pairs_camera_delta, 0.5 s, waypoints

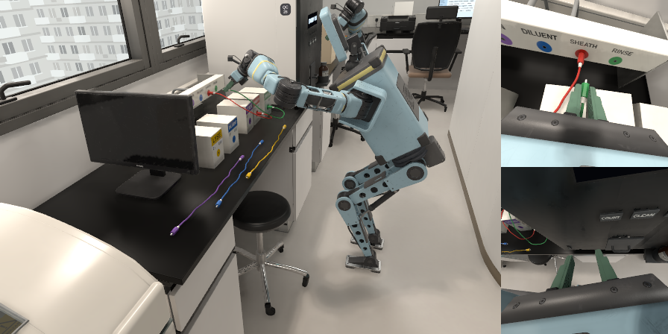R 427 -715 1978, -60 67 44, 15 -44 88, 40. L -114 -389 1776, -62 51 60, 41 -44 80, 13. Base. Camera 1504, -6 -89 -45

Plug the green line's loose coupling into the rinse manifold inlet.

R: position x=+0 y=+0 z=+0 | L: position x=-28 y=-5 z=+37 rotation rx=-0.4 ry=-3.8 rz=-1.0 grip=-13
